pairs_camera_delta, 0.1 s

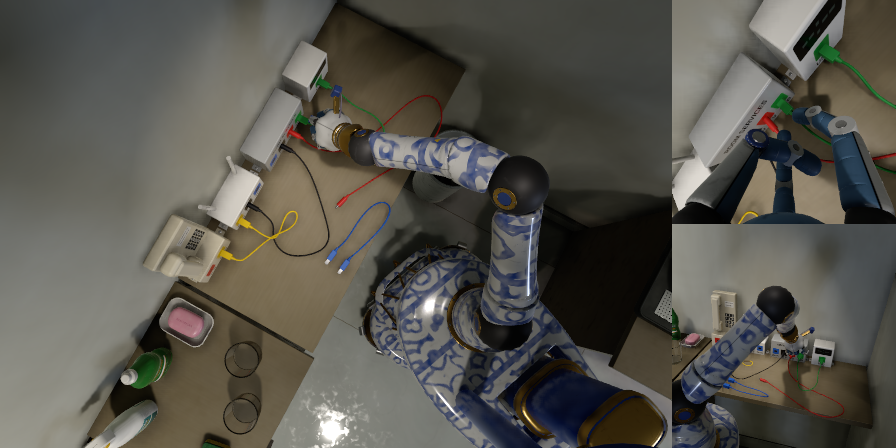R -52 -247 1292, -45 -37 81, 77 30 56, 29, tips 0 29 102, 17 10 146, -16 10 146. Base. Camera 1360, -1 -11 -99

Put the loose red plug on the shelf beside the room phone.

position x=-12 y=+3 z=-10 rotation rx=+1.9 ry=-4.3 rz=-9.0 grip=+1 thumb thumb_x=+0 thumb_y=+0 thumb_z=+1 index index_x=+0 index_y=+0 index_z=+0 middle middle_x=+0 middle_y=+0 middle_z=+0
